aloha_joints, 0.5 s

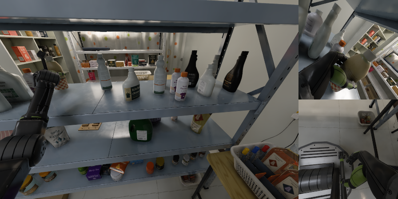R joints -28 24 -34 71 -1 -22 81, 62 -181 468, -31 48 -82, 73 -43 -53, 57, tips 15 11 124, 24 82 125, 7 82 125, -10 40 66, -22 39 60. L joints 78 23 -15 46 -18 -52 116, 780 487 1265, 97 2 -23, 2 -100 0, 72, tips 14 -1 126, 21 -87 126, 4 -90 125, -13 -89 121, -26 -84 111. Torso joints 440. Base. Head -7 30. Camera 113 -9 1434, 86 -11 -50, -12 -99 0
[1.368, 0.403, -0.268, 0.798, -0.313, -0.915, 2.032, 0.75, 0.014, -0.001, 0.126, 0.021, -0.087, 0.126, 0.004, -0.090, 0.125, -0.013, -0.089, 0.121, -0.026, -0.084, 0.111, -0.491, 0.415, -0.601, 1.245, -0.022, -0.380, 1.421, 0.59, 0.015, 0.011, 0.124, 0.024, 0.082, 0.125, 0.007, 0.082, 0.125, -0.010, 0.040, 0.066, -0.022, 0.039, 0.060, 0.440, 0.000, 0.000, 0.000, -0.121, 0.520]

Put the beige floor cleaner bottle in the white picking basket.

[1.335, 0.418, -0.256, 0.876, -0.296, -0.956, 2.012, 0.60, 0.018, -0.028, 0.125, 0.021, -0.073, 0.125, 0.004, -0.083, 0.124, -0.012, -0.084, 0.121, -0.027, -0.087, 0.109, -0.486, 0.426, -0.616, 1.269, -0.014, -0.395, 1.411, 0.62, 0.015, 0.007, 0.124, 0.024, 0.086, 0.125, 0.007, 0.086, 0.125, -0.010, 0.040, 0.066, -0.021, 0.039, 0.060, 0.440, 0.000, 0.000, 0.000, -0.121, 0.520]
